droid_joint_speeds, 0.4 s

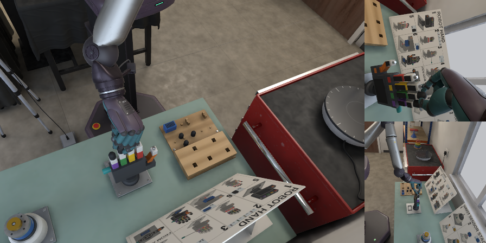R joints -2 50 -43 114 -50 -44 10, 521 -253 237, 21 -49 -85, 92 39 0, 4, tips 15 34 124, 18 60 125, 6 45 63, -10 43 56, -22 42 51. Torso joints 871. Base. Camera 816 -347 839, -39 38 -84, 57 81 11

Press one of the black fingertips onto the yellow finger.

[0.00, -0.01, 0.00, 0.00, 0.00, 0.00, 0.00, 0.95, -0.014, -0.056, 0.020, -0.004, 0.055, 0.020, 0.000, 0.000, 0.000, 0.000, 0.000, 0.000, 0.000, 0.000, 0.000, 0.000, 0.000, 0.000, 0.000]
